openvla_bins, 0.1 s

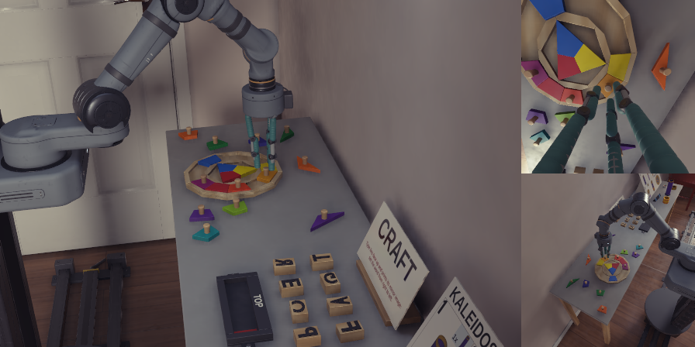R 14 -29 1890, 5 89 45, 44 -42 80, 30. Base. Camera 872, -4 -89 -44

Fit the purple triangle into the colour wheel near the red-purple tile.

136 131 115 128 131 129 59 128 128 128
